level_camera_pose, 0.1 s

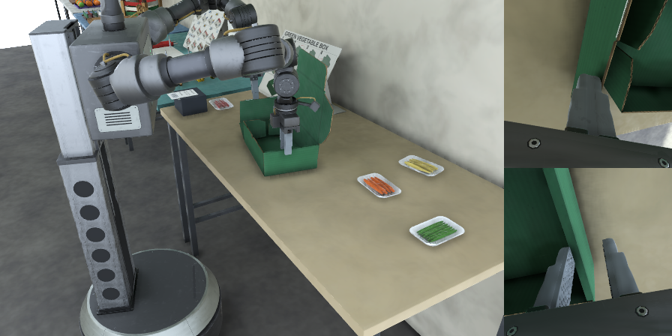R 83 602 1188, 0 100 1, 25 1 -97, 30. L -4 566 1537, 7 96 -28, 23 -29 -93, 0. Base. Camera 1517, -2 49 87, 100 3 0
R521650547500600501525501403030 L499642634507596472523471407000 B500500500

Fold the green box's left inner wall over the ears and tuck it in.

R521652547500600500525500403030 L501639627508596471523470407000
